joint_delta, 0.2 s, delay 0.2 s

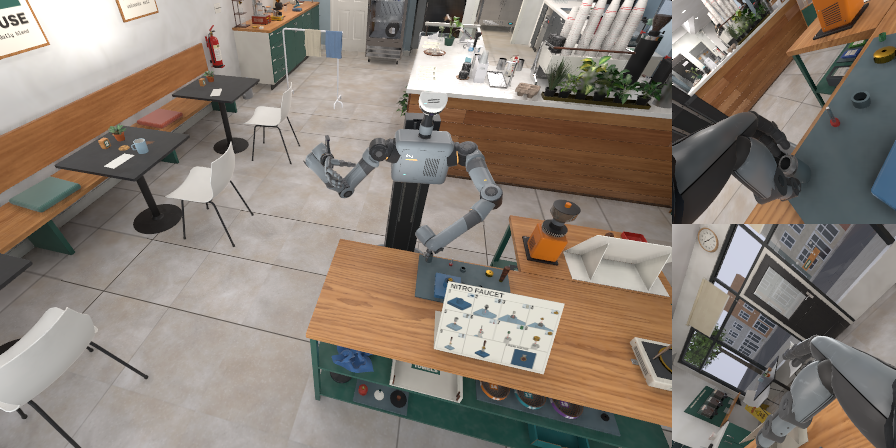R joints 4 31 57 119 -86 81 -118, 418 -365 515, 42 91 1, 90 -42 -10, 96, tips 17 -13 122, 29 106 123, 6 107 125, -18 107 121. L joints 74 33 -93 76 -79 98 24, 425 77 70, 1 0 -100, 85 -53 0, 44, tips 17 -17 124, 26 -77 125, 6 -77 124, -13 -40 67. Torso joints 679. Base. Camera 1649 -282 1315, -74 -8 -67, -11 99 0

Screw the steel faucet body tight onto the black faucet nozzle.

L490491494487492490494501t500500500i500500500m500500500r500500500 B500500500
